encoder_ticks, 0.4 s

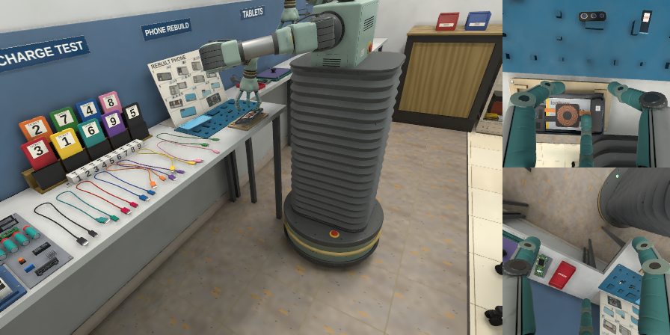R joints 103 53 -76 123 -119 133 114, 380 -247 1081, 0 0 -100, 0 100 0, 142, tips 0 -82 147, 71 41 147, -71 41 147. L joints 83 42 -102 130 -144 98 4, 403 169 848, 17 1 -99, 54 -84 8, 68, tips 0 45 147, 39 -22 147, -31 -18 145. Torso joints 349. Base. Camera -328 1200 1310, 49 -68 -54, -84 -54 -8
3223,2656,1179,3450,696,3566,3348,142,0,-82,147,71,41,147,-71,41,147,2995,2529,893,3529,407,3164,2099,68,0,45,147,39,-22,147,-31,-18,145,349,0,0,2048

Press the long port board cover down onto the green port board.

3223,2656,1179,3450,696,3566,3348,142,0,-82,147,71,41,147,-71,41,147,2965,2516,929,3550,404,3246,2281,73,0,45,147,39,-22,147,-38,-22,146,349,0,0,2048
